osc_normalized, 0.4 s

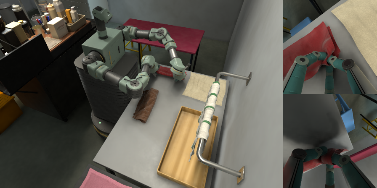R 373 125 806, 0 57 -82, -46 73 51, 14, tips 0 -15 144, -11 -5 139, -16 9 143. L 581 124 805, 0 57 -82, 100 -3 -2, 6, tips 0 -1 146, 13 -9 146, -13 -9 146. Base. Camera 779 -950 1769, -31 61 -73, 91 41 -4

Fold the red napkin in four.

[-0.019, -0.006, 0.014, 0.000, 0.000, 0.000, 0.23, 0.000, -0.129, 0.019, 0.231, 0.136, 0.036, -0.089, 0.052, 0.020, 0.010, -0.008, 0.014, 0.000, 0.000, 0.000, 0.28, 0.000, 0.237, 0.020, 0.153, -0.091, 0.032, -0.139, -0.080, 0.032, 0.000, 0.000, 0.000]
